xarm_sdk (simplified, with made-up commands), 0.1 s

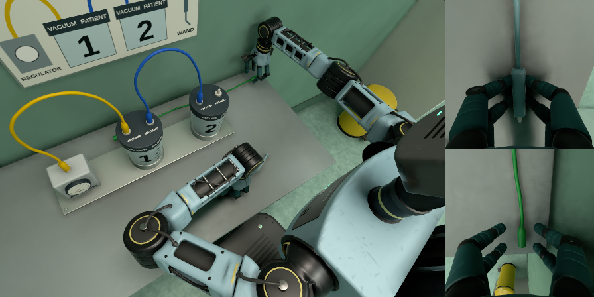R 622 -368 44, 0 2 -100, 98 -22 0, 43, tips 19 -30 131, 19 30 131, -19 31 131, -19 -30 131. L 319 41 15, 0 0 -100, -99 16 0, 12, tips 19 13 130, 19 -16 130, -19 -15 130, -19 14 130. Base. Camera 199 343 831, 27 -40 -88, -67 -73 13
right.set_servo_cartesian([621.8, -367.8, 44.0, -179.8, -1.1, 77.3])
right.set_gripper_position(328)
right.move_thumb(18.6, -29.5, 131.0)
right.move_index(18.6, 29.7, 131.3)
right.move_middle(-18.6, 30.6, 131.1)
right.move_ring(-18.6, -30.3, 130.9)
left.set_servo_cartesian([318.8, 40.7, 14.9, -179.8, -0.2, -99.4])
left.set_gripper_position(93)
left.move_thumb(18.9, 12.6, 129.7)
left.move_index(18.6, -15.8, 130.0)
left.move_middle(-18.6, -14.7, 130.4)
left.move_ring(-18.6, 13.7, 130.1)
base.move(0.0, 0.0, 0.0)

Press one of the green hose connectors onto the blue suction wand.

right.set_servo_cartesian([622.4, -367.2, 24.7, -179.7, -1.1, 78.3])
right.set_gripper_position(259)
right.move_thumb(18.6, -24.5, 131.0)
right.move_index(18.6, 24.7, 131.3)
right.move_middle(-18.6, 25.6, 131.1)
right.move_ring(-18.6, -25.3, 130.9)
left.set_servo_cartesian([318.9, 40.9, 14.9, -179.8, -0.3, -99.4])
left.set_gripper_position(0)
left.move_thumb(18.9, -24.4, 104.5)
left.move_index(18.6, 35.0, 72.2)
left.move_middle(-18.6, 36.0, 70.6)
left.move_ring(-18.6, -36.6, 74.5)
